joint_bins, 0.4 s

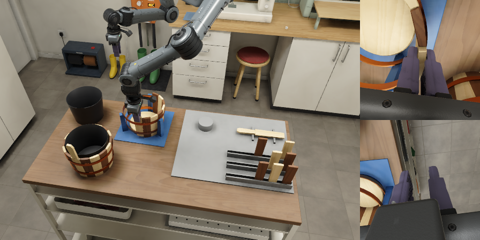R joints -18 -1 3 124 0 -106 43, 320 -260 280, 0 0 -100, -72 -70 0, 25. L joints 65 19 -108 66 -57 -6 86, 469 134 157, -7 -6 -100, 78 62 -9, 10. Torso joints 756. Base. Camera 996 1061 1155, -47 -55 -69, -76 65 1

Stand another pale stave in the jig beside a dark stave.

128 128 128 128 128 128 128 69 125 125 127 122 131 128 126 22 128 128 128 128
